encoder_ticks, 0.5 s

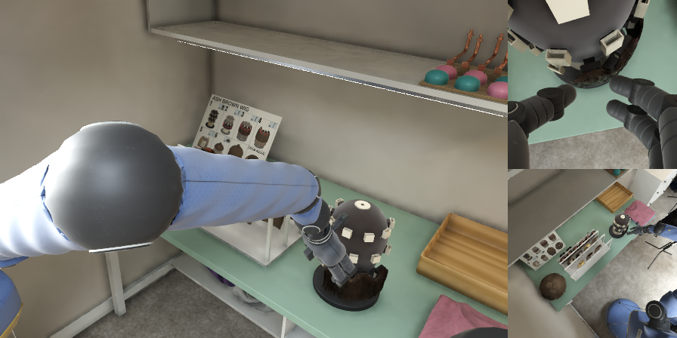R joints 42 138 -71 117 -31 7 -134, 308 -932 169, 43 -29 -85, -71 -69 -12, 35, tips 0 -30 177, 15 28 178, -15 28 178. Torso joints 507. Base. Camera -482 -799 850, 88 9 -47, 12 -99 5
2529,3618,1239,3374,1694,2123,522,35,0,-30,177,15,28,178,-15,28,178,507,0,0,2048

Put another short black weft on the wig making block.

2529,3620,1240,3374,1694,2126,522,35,0,-29,177,15,29,178,-15,28,178,507,0,0,2048
